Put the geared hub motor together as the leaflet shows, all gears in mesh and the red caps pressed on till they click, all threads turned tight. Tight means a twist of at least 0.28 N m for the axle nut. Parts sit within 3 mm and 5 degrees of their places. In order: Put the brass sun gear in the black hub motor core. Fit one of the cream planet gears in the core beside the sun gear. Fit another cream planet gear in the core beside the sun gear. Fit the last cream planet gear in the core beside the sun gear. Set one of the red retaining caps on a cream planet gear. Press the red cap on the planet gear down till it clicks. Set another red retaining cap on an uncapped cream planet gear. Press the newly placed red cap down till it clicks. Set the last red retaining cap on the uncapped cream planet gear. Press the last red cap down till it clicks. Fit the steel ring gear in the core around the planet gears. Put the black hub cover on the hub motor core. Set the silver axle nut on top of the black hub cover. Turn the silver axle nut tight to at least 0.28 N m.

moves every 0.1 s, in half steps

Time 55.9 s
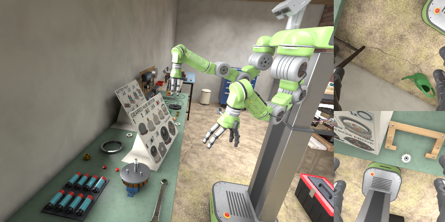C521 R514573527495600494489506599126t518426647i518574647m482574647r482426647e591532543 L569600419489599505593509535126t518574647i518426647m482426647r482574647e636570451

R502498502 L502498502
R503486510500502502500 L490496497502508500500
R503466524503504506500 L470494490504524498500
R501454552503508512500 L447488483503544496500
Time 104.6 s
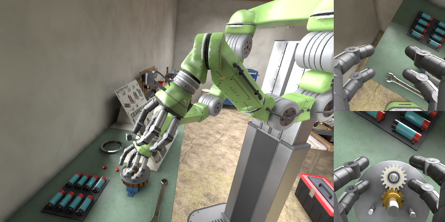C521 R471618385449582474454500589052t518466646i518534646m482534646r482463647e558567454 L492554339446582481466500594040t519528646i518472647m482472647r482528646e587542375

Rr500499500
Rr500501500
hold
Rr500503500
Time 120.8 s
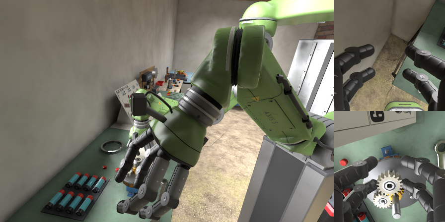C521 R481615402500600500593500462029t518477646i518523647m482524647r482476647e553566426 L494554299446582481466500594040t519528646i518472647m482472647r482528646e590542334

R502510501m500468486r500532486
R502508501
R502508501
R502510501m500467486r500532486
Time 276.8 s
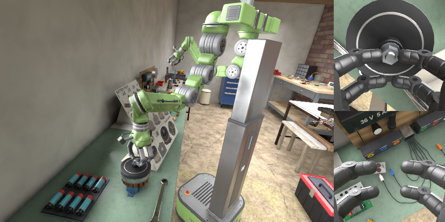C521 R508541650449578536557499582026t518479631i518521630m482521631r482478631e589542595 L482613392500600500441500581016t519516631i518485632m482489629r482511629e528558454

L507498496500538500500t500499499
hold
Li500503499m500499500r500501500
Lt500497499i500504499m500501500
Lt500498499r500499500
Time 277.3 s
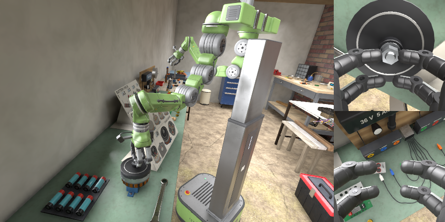C521 R508541651449578536557499582026t518479631i518521630m482521631r482478631e589542595 L482613392500600500456500590016t519516631i518485631m482489630r482512630e528557453

Lt500499500i500501500m500501500r500499500
Lt500501500i500499500m500499500r500501500
L503500503t500502500m500498500r500502500
Lt500503499i500498499m500497500r500503500
Li500497499m500496500r500503500
L503498500500496500500t500505500i500494499m500492500r500507500
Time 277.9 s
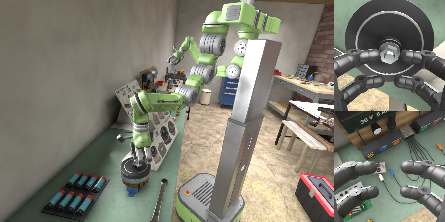C521 R508541651449578536557499582026t518479631i518521630m482521631r482478631e589542595 L482613392500600500456500590022t519520630i518482631m482486630r482515630e528558454

L500498503500476500500t500503501i500495500m500493501r500507501
L497498506500452500500t500502500i500497500m500494501
L494498508500422500500
L492498509500398500500
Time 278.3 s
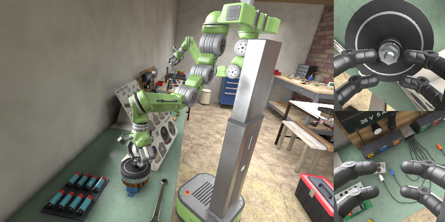C521 R508541651449578536557499582026t518479631i518521630m482521631r482478631e589542595 L481613393500600500429500570029t519523630i518478631m482479630r482521630e528558454

L489498509500388500500t500499500r500501500
L487498507500386500500
L486498503500384500500
L484498499500384500500
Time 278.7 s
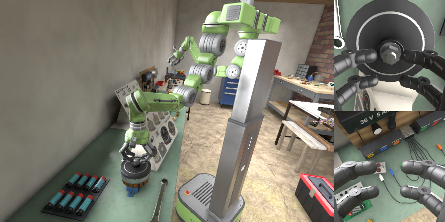C521 R508541651449578536557499582026t518479631i518521630m482521631r482478631e589542595 L478613394500600500400500496028t519522630i518478631m482478630r482522631e526558454

L486498494500386500500
L489498492500386500500
L490498490500384500500
L493498487500384500500
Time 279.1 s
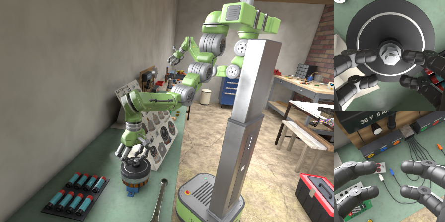C521 R508541651449578536557499582026t518479631i518521630m482521631r482478631e589542595 L475613393500600501436501423028t519522630i518478631m482478630r482522631e524556452

L496498484500386500500
L500498483500386500500
L503498483499384499500
L506498483499384499500
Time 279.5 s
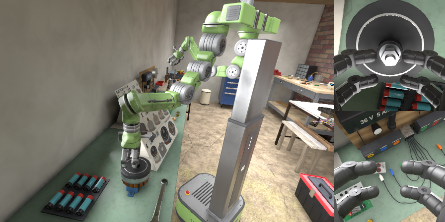C521 R508541651449578536557499582026t518479631i518521630m482521631r482478631e589542595 L474613389500600501513500401028t519522630i518478631m482478630r482522631e522554449

L508498483500386500500
L511496486499386501500
L516498490500384500500
L518498493500384500500
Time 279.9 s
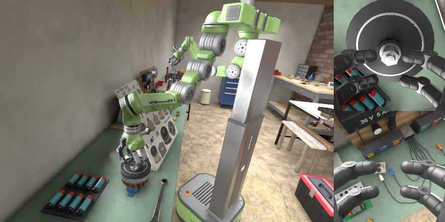C521 R508541651449578536557499582026t518479631i518521630m482521631r482478631e589542595 L476613386500600500582500443028t519522630i518478631m482478630r482522631e523553447

L520498494500386500500
L520498497500386500500
L521498501500386500500
L518498504500384500500
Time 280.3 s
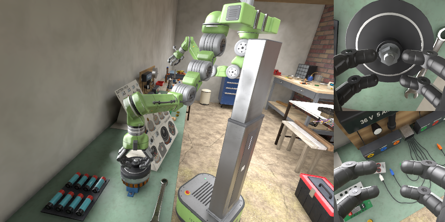C521 R508541651449578536557499582026t518479631i518521630m482521631r482478631e589542595 L479613386500600500598500522028t519522630i518478631m482478630r482522631e525554448

L517498508500386500500
L517498511500390500500
L513498510500410500500
L509500508501434499500
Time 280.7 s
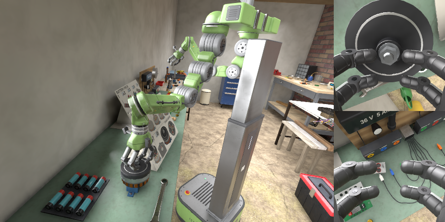C521 R508541651449578536557499582026t518479631i518521630m482521631r482478631e589542595 L482613388500600500555500583028t519522630i518478631m482478630r482522631e527558450

L504498504501464499500
L504498501
hold
hold
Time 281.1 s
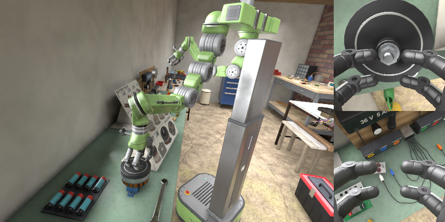C521 R508541651449578536557499582026t518479631i518521630m482521631r482478631e589542595 L482613388500600501541499591028t519522630i518478631m482478630r482522631e527558450

L503498500499500501500t500497500i500503500m500503500r500497500
L504498499t500495500i500505500m500505500r500495500
L504498499499502501500i500505500m500505500r500495500
L503498497t500497500i500505500m500505500r500495500
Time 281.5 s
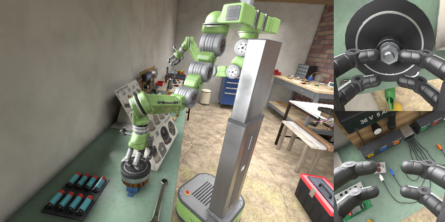C521 R508541651449578536557499582026t518479631i518521630m482521631r482478631e589542595 L482613388500600500542501591019t519517630i518482631m482483630r482517631e528558451

Lt500498500i500505500m500504500r500496500
L503498500500502500500t500498500
L503498500500512500500t500500499i500503498m500503498r500497498
L501498496500528500500t500498498i500507496m500506497r500494497
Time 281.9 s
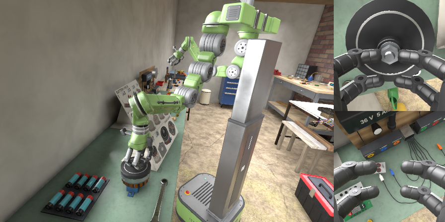C521 R508541651449578536557499582026t518479631i518521630m482521631r482478631e589542595 L482613388500600500547501588017t519516630i518484631m482487629r482513630e527558450

L497498492500562500500t500495497i500510494m500508495r500492495
L493498490500596500500
L489498492500614500500t500493497i500512495m500506498r500494498
L489496494500616500500i500511495
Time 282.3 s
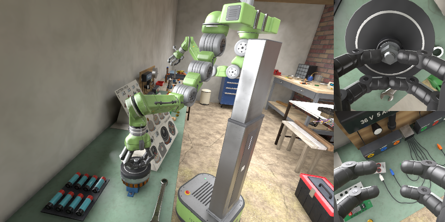C521 R508541650449578536557499582026t518479631i518521630m482521631r482478631e589542595 L480613385500600500592500539014t519515630i518485630m482494626r482507626e526555448

L486496497499616501500t500495498i500510496m500502501r500498501
L486498503499618501500t500497499i500508496m500499501r500501501
L486498506500618500500t500498499i500507497m500498501r500502501
L489498509500616500500t500499499i500506497m500497501r500503501
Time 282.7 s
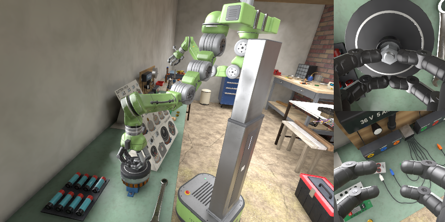C521 R508541651449578536557499582026t518479631i518521630m482521631r482478631e589542595 L476613385500600500590500457015t519515630i518484631m482492628r482508628e523553447

L490498513500618500500i500505498m500497501r500503501
L493498516500618500500m500497501r500503501
L497498517500618500500t500499500i500504499
L501498518499616501500m500498501r500502501e501514513
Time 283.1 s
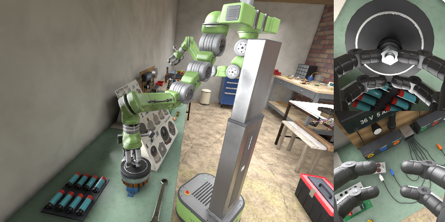C521 R508541651449578536557499582026t518479631i518521630m482521631r482478631e590542595 L474613388500600500527500404016t519516631i518484631m482489629r482511629e522553449

L504498518499616501500e503518514
L507500518500618500500i500504498m500499501r500501501e506516514
L510498516499618499500e507512513
L511498514500618500500t499499499e509510514
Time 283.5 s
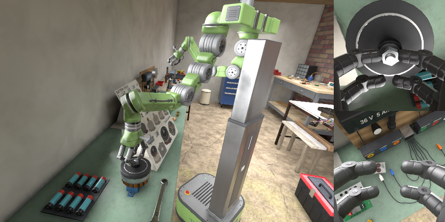C521 R508541651449578536557499582026t518479631i518521630m482521631r482478631e589542595 L475613392500600499446499416016t519516631i518484631m482488630r482512630e524556452

L516498513500616500500e510510513
L518498510500616500500e511510511
L520498506500618500500t500497499i500504498m500501500r500499500e510508507
L520498503500618500500i500505497m500502499r500498499e508508506
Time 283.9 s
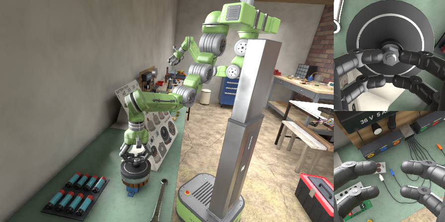C521 R508541651449578536557499582026t518479631i518521630m482521631r482478631e589542595 L478613394499600500401499484016t518517631i518485631m482488630r482512630e526558454

L520498500500618500500t500496499m500503499r500497499
L520498497499616499500i500505498m500502499r500498499
L520498494499616499500t500497499i500504499m500500499r500500499
L518498493500612500500i500503499m500499501r500501501
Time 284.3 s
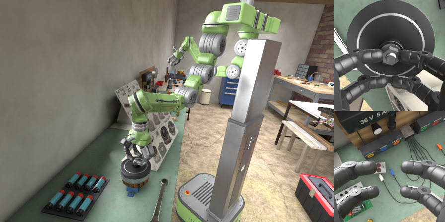C521 R508541651449578536557499582026t518479631i518521630m482521631r482478631e589542595 L481613393500600499422500563016t518517631i518485631m482490629r482510629e528559455

L514498491500594500500t500498499m500498501r500502501
L511498491500568500500
L507498496500536500500
L506498500500514500500
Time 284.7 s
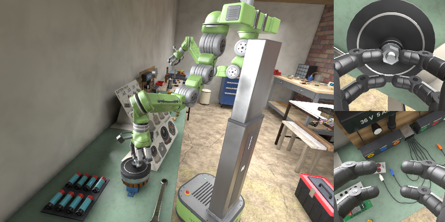C521 R508541651449578536557499582026t518479631i518521630m482521631r482478631e589542595 L482613392500600499454500589016t518517631i518485631m482489630r482511630e528558454

Li500502499
hold
Lt500499499m500499500
Li500501500m500499500
Lt500501500i500499500
Lt500501500m500499500r500502500
L501500501t500502500i500498500m500498500r500503500
L501500501503500500500t500503500i500497500m500497500r500503500
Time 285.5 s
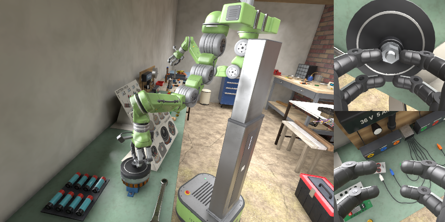C521 R508541651449578536557499582026t518479631i518521630m482521631r482478631e589542595 L482613392500600499455501589019t518519631i518484632m482487630r482513630e529558454

L501498501503496500500t500505500i500494500m500493500r500507500
L501498501500480500500i500495499m500492500r500508500
L500498506500458500500t500501499
L496498510500428500500m500497501r500504501
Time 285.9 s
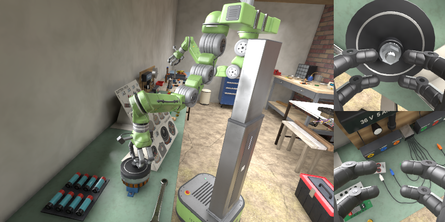C521 R508541651449578536557499582026t518479631i518521630m482521631r482478631e589542595 L482613392500600500442500581029t518523631i518478631m482480630r482520630e528558454

L490498510500402500500
L487498507500388500500
L486498506500384500500
L486498503500384500500
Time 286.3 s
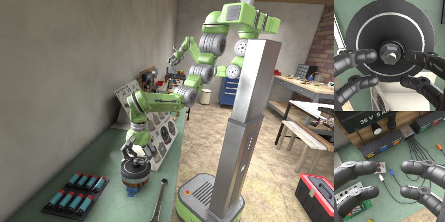C521 R508541651449578536557499582026t518479631i518521630m482521631r482478631e589542595 L479613394500600500402500519029t518522630i518478631m482478631r482522631e527558454

L486498500500384500500
L486496494500384500500
L487498493500386500500
L490498490500386500500
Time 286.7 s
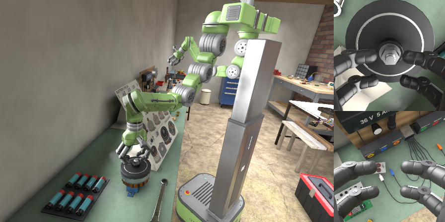C521 R508541651449578536557499582026t518479631i518521630m482521631r482478631e589542595 L476613393500600500420500440029t518522630i518478631m482478631r482522631e525557453

L493498487500384500500
L496498484500384500500
L499498482500384500500
L501498482500384500500
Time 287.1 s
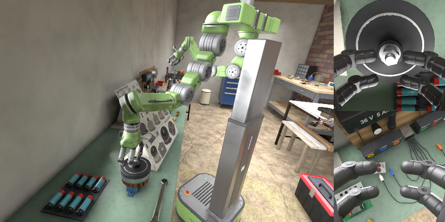C521 R508541651449578536557499582026t518479631i518521630m482521631r482478631e589542595 L474613390500600500491500400029t518522630i518478631m482478631r482522631e523554450

L506498483500384500500
L510498484500386500500
L513498487500386500500
L516496490500384500500
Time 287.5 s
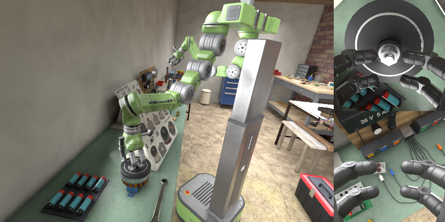C521 R508541651449578536557499582026t518479631i518521630m482521631r482478631e589542595 L475613387500600500567500426029t518522630i518478631m482478631r482522631e523553448

L518498490500384500500
L520498494500384500500
L520498497500384500500
L521498501500384500500
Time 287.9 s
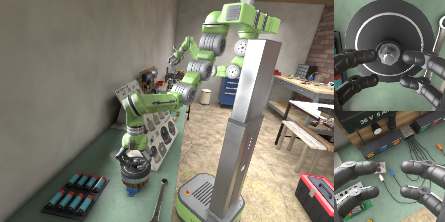C521 R508541651449578536557499582026t518479631i518521630m482521631r482478631e589542595 L478613385500600500600500501029t518522630i518478631m482478631r482522631e524554448

L520498506500386500500
L517498508500386500500
L516500510501390499500
L513498510500410500500
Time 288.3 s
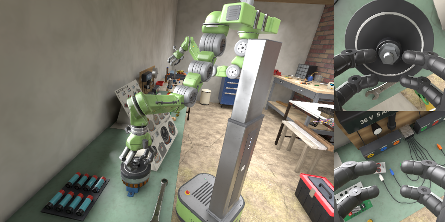C521 R508541651449578536557499582026t518479631i518521630m482521631r482478631e589542595 L481613387500600500568500574029t518522630i518478631m482478631r482522631e527557449

L509498508500434500500
L506498506500464500500
L504498501500486500500
hold
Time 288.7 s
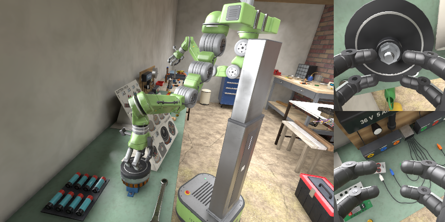C521 R508541651449578536557499582026t518479631i518521630m482521631r482478631e589542595 L482613388500600500541500591029t518522630i518478631m482478631r482522631e527558451

hold
Lt500496500i500503500m500503500r500497500
Lt500494500i500505500m500505500r500495500
Li500505500m500505500r500495500
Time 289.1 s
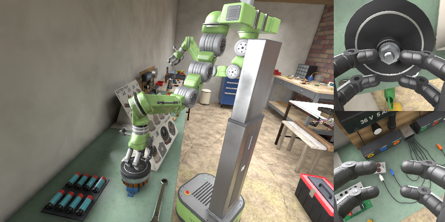C521 R508541651449578536557499582026t518479631i518521630m482521631r482478631e589542595 L482613388500600500541500591021t518518630i518481631m482482631r482519631e527558450

Lt500497500i500505500m500505500r500495500
L501498499t500498500i500505500m500505500r500495500
Lt500498500i500501500m500505500r500495500
L503498500501500501500t500502500i500499500m500505500r500495500
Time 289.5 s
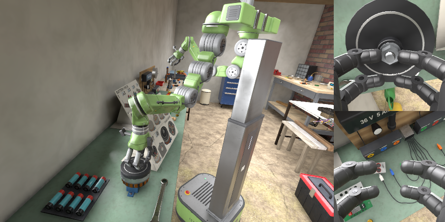C521 R508541651449578536557499582026t518479631i518521630m482521631r482478631e589542595 L482613388500600500541500591017t518516631i518484631m482487631r482513631e527558450

Lm500505500r500495500
Lm500505500r500495500
L503498500500502500500m500505500r500495500
L504498499500508500500m500505500r500495500
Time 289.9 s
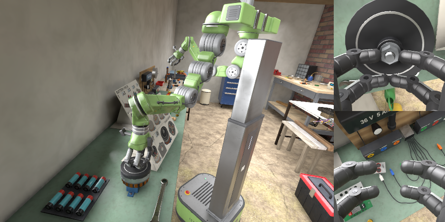C521 R508541651449578536557499582026t518479631i518521630m482521631r482478631e589542595 L482613388500600501542500591020t518518631i518483631m482493631r482508631e527558450

L503498497500520500500t500493498i500509496m500507496r500493496
L499498493500548500500t500483491i500523485m500520484r500480484
L494498492500576500500t500498500i500502499m500502499r500498499
L491498492499592501500t501490494i500516491m500516490r500484490
